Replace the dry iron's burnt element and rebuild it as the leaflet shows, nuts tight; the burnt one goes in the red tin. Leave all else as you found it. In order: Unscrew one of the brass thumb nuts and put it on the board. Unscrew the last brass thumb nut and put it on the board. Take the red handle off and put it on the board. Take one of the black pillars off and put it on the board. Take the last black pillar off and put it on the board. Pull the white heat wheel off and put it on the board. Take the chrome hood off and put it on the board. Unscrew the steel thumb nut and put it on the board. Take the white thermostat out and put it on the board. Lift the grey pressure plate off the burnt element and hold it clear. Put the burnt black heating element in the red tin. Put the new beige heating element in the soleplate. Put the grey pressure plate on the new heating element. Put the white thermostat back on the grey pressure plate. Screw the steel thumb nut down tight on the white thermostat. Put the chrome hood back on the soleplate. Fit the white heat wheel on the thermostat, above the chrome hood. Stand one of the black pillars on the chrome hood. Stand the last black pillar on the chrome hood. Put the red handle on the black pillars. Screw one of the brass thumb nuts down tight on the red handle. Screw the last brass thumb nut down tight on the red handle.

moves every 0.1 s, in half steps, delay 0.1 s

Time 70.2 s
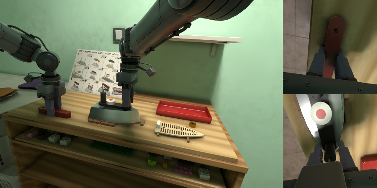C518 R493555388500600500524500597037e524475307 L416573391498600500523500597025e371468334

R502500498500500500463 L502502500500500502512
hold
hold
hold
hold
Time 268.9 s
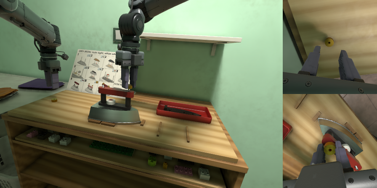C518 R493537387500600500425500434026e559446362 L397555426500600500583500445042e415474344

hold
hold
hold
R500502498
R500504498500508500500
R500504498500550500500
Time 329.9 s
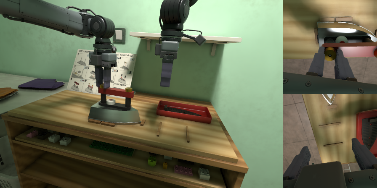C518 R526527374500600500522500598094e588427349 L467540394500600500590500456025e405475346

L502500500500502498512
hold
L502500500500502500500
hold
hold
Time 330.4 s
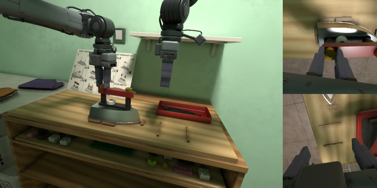C518 R526527374500600500522500598094e588427349 L467540394500600500589500455029e404475346

hold
L500492500
L500476500e525502462
L496466500500492500500e534502442
L484462499500478500500
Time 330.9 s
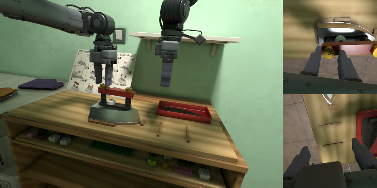C518 R526527374500600500522500598094e588427349 L467536394500600500590500457037e409475338

L464468505500454500540
L441478508500426500540
L427486507500404502540
L421490506500394502540
L421490508500392500537
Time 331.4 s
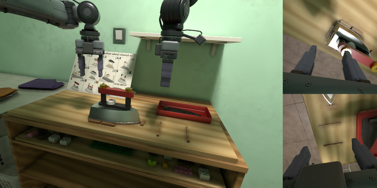C518 R526527374500600500522500598094e589427349 L453530395500600499598500518064e410474326

L421490510502392500500
L423492508500396502500
L427492507500404502500
L443494506500424500500
L462496505500450500500
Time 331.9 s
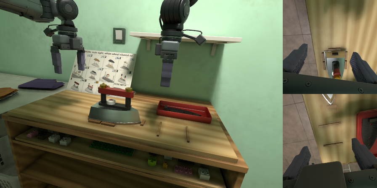C518 R526527374500600500522500598094e589427349 L432527398500600500540500592094e407472315

L480498503500472502500
L492498501502490502500
hold
L502500500500500500500
hold
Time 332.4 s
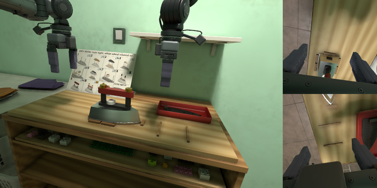C518 R526527374500600500522500598094e589427349 L428527398500600500522500598094e406471313

hold
hold
hold
hold
hold
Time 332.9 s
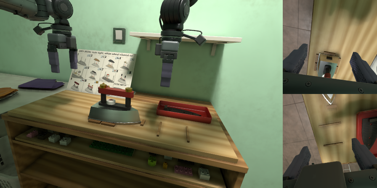C518 R526527374500600500522500598094e588427349 L429527398500600500522500598094e406471313

hold
hold
hold
hold
hold
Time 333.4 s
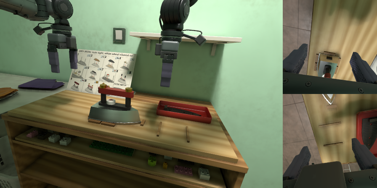C518 R526527374500600500522500598094e588427349 L429527398500600500522500598094e406471313

done
